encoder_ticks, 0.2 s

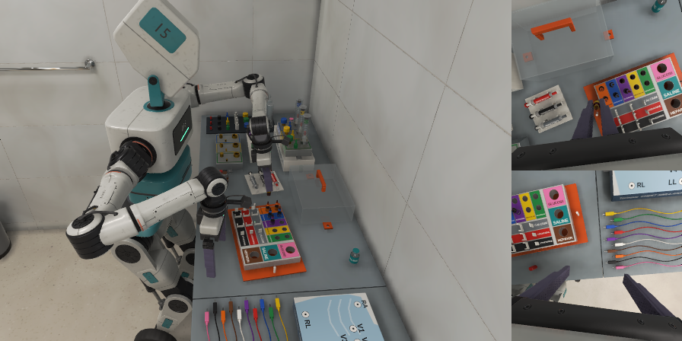R joints 127 84 -113 122 -79 100 -141, 340 -379 168, 0 0 -100, 0 -100 0, 128. L joints 100 15 -94 98 -91 87 -90, 452 13 128, 16 2 -99, 12 -99 0, 15. Torso joints 342. Base. Camera 534 -1110 994, -10 81 -58, 99 13 2
3495,3000,765,3437,1147,3185,438,128,3181,2217,977,3162,1018,3041,1024,15,342,0,0,2048

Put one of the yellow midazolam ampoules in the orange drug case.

3494,3001,765,3436,1147,3184,437,128,3175,2109,981,3039,1014,3040,1002,12,342,0,0,2048
